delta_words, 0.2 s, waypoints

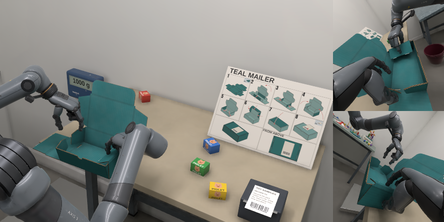R -142 751 1033, -27 92 29, -63 -40 67, 23, tips 14 21 123, 26 77 125, 6 44 68, -13 41 61. L -317 698 1138, 7 100 0, -100 7 -3, 39, tips 17 -8 123, 27 -83 125, 6 -44 73, -13 -40 65. Base. Camera 801, 2 48 88, 100 -5 0

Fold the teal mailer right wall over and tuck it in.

R left 3 down 10 tipnear 1 ccw 1 close 15t503506499i499494499m500500501r500500500 L left 1 down 1 near 1 tipnear 2 ccw 17 tipleft 1 open 20t500515500i501486500m500501502r500500500 B500500500
